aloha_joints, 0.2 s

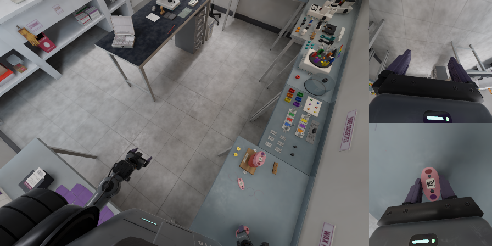R joints 9 62 -121 98 43 -48 -57, 15 -416 47, 24 -24 -94, -72 -70 0, 43. L joints -52 14 0 128 0 -50 1, 230 291 183, 44 5 -90, 19 97 15, 94. Torso joints 657. Base. Camera 213 18 984, 34 11 -93, 32 -95 0
[-0.906, 0.246, 0.003, 2.233, -0.008, -0.877, 0.013, 1.00, 0.158, 1.074, -2.120, 1.708, 0.754, -0.845, -0.988, 0.46, 0.657, 0.000, 0.000, 0.000]

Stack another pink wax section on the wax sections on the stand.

[-0.906, 0.246, 0.004, 2.233, -0.008, -0.878, 0.013, 1.00, 0.165, 1.138, -2.142, 1.816, 0.838, -0.857, -1.083, 0.36, 0.657, 0.000, 0.000, 0.000]
